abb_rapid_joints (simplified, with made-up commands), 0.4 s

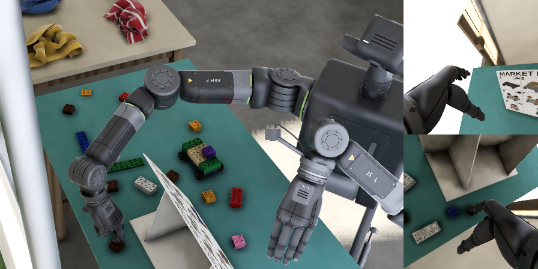R joints 99 63 -116 60 114 -77 -93, 460 -538 76, -9 -43 -90, 3 90 -43, 96, tips 15 -10 124, 24 101 126, 6 102 126, -10 40 66, -21 39 59. L joints 103 1 -59 82 55 -112 67, 501 -59 397, -1 0 -100, -100 0 1, 96, tips 15 12 123, 21 -106 124, 4 -106 125, -13 -107 122, -28 -104 102. Torso joints 257. Base. Camera 1248 29 1341, -67 -26 -69, -43 90 8
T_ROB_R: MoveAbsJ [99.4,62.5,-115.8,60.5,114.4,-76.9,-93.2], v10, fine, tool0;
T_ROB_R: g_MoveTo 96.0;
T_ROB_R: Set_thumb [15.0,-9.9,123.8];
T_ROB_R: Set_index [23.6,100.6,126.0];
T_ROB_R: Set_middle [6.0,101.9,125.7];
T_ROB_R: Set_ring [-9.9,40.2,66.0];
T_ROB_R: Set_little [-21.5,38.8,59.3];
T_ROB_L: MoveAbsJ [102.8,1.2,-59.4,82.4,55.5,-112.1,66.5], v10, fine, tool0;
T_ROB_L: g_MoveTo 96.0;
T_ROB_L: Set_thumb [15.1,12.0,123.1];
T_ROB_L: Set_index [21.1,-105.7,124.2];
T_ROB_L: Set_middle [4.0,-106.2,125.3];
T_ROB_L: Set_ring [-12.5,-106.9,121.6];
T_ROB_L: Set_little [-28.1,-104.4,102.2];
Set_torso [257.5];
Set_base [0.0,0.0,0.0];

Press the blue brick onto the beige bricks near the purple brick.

T_ROB_R: MoveAbsJ [97.5,76.5,-114.2,68.1,130.7,-67.6,-91.6], v150, fine, tool0;
T_ROB_R: g_MoveTo 66.1;
T_ROB_R: Set_thumb [14.9,3.1,124.2];
T_ROB_R: Set_index [23.6,83.3,125.4];
T_ROB_R: Set_middle [6.0,82.1,125.3];
T_ROB_R: Set_ring [-10.0,40.7,65.5];
T_ROB_R: Set_little [-21.3,39.2,59.3];
T_ROB_L: MoveAbsJ [103.0,1.2,-59.4,82.2,55.5,-112.1,66.4], v10, fine, tool0;
Set_torso [256.2];
Set_base [0.0,0.1,0.0];
